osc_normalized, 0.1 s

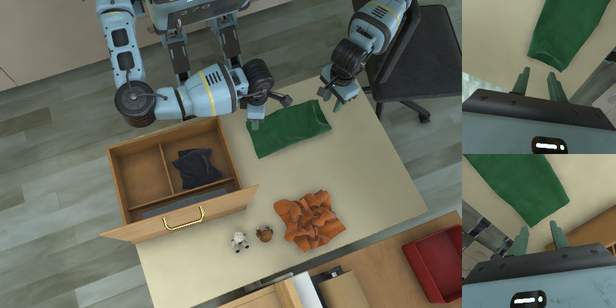R 444 17 885, 11 0 -99, 91 -40 10, 43. L 480 251 900, 14 -3 -99, -97 -20 -13, 37. Base. Camera 902 -242 2017, -31 13 -94, 35 94 1

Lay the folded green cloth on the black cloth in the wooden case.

[0.011, 0.003, 0.003, 0.003, 0.012, -0.106, 0.17, 0.048, -0.004, 0.016, -0.020, 0.002, 0.056, 0.34, 0.000, 0.000, 0.000]
